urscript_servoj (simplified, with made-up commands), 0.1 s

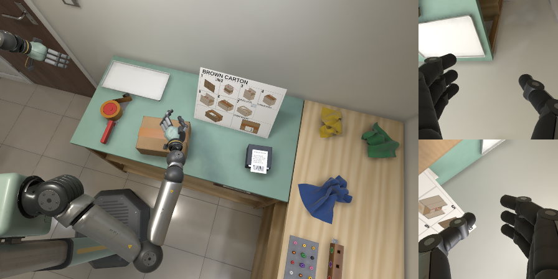R joints 115 137 -117 120 -24 8 10, 426 -580 227, 95 5 -30, 13 83 54, 34, tips 0 -27 145, 23 25 146, 0 25 146, -23 25 146. L joints 100 1 -100 35 -63 21 8, 780 -20 251, 31 -38 -87, 59 80 -14, 84, tips 0 52 145, 23 -50 147, 0 -50 147, -23 -50 147. Torso joints 751. Base. Camera -60 -707 1224, 34 -2 -94, -7 -100 0
right: servoj([2.0139, 2.3973, -2.0446, 2.0936, -0.4130, 0.1367, 0.1789])
right: rq_move(187)
right: set_thumb([0.000, -0.027, 0.145])
right: set_index([0.023, 0.025, 0.146])
right: set_middle([0.000, 0.025, 0.146])
right: set_ring([-0.023, 0.025, 0.146])
left: servoj([1.7451, 0.0117, -1.7441, 0.6087, -1.0918, 0.3606, 0.1312])
left: rq_move(85)
left: set_thumb([0.000, 0.052, 0.145])
left: set_index([0.023, -0.050, 0.147])
left: set_middle([0.000, -0.050, 0.147])
left: set_ring([-0.023, -0.050, 0.147])
set_torso([0.751])
set_base([0.000, 0.000, 0.0000])

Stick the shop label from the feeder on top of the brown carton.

right: servoj([2.0519, 2.4449, -2.0011, 1.9535, -0.4321, 0.2766, 0.4384])
right: rq_move(186)
right: set_ring([-0.023, 0.026, 0.146])
left: set_index([0.023, -0.049, 0.147])
left: set_ring([-0.023, -0.049, 0.147])
set_base([0.000, 0.000, 0.0004])
